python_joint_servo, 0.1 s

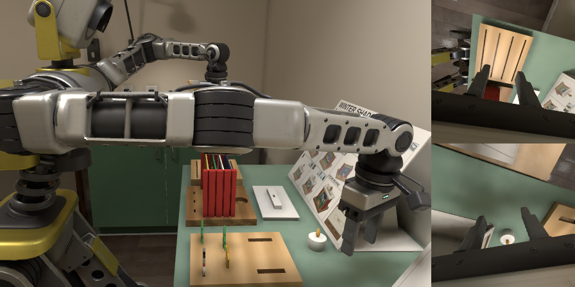R joints 95 24 -111 41 -69 82 -101, 604 -257 73, -3 6 -100, -90 -44 0, 60. L joints 130 58 -122 108 -70 88 -50, 410 284 190, 0 0 -100, 100 -6 0, 45. Torso joints 368. Base. Camera 260 -723 409, 14 95 -29, 99 -14 2
right.servo_j([1.657, 0.415, -1.936, 0.719, -1.204, 1.430, -1.765])
right.gripper.move(0.060)
left.servo_j([2.276, 1.017, -2.133, 1.882, -1.223, 1.528, -0.878])
left.gripper.move(0.045)
torso.move(0.368)
base.move(0.000, 0.000, 0.000)

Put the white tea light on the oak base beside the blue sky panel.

right.servo_j([1.664, 0.416, -1.932, 0.747, -1.209, 1.431, -1.797])
left.servo_j([2.277, 1.017, -2.133, 1.883, -1.223, 1.528, -0.877])
